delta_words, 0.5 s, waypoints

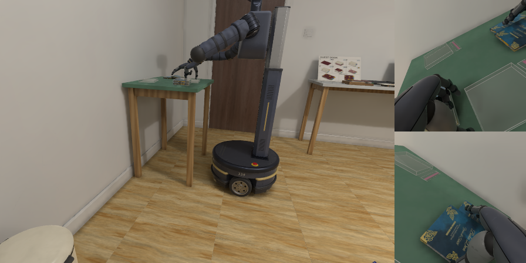R -140 150 1890, -14 96 -23, -99 -15 0, 96, tips 15 0 125, 24 128 112, 4 133 118, -15 130 111, -37 121 88. L -45 134 1607, 0 98 21, 99 3 -13, 44, tips 15 -6 124, 15 -88 126, 6 -44 74, -10 -40 66, -21 -39 60. Base. Camera 956, 1 34 94, 100 -4 0

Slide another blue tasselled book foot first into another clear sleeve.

R left 5 down 8 tipaway 0t500500500i500502499m500499500r500500500l501499500 L right 0t500500500i500500500m500500500r500500500l501500500 B500500500
